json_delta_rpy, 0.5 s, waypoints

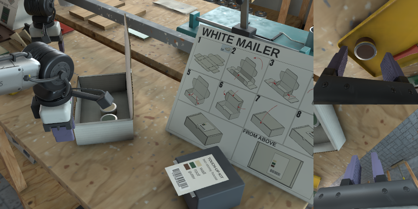R 392 -263 133, -2 8 -100, 27 -96 -8, 24. L 146 209 54, 0 0 -100, -96 -26 0, 71. Base. Camera 660 -738 604, -11 78 -62, 99 13 0

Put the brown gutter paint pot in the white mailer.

{"right": {"position": {"x": -0.1, "y": 0.5, "z": -0.2}, "rotation": {"roll": 0.1, "pitch": 0.0, "yaw": 0.0}}, "left": {"position": {"x": 0.3, "y": -1.5, "z": -23.1}, "grip": 0.45}, "base": {"forward": 0.1, "left": -0.1, "turn_left": 0.0}}
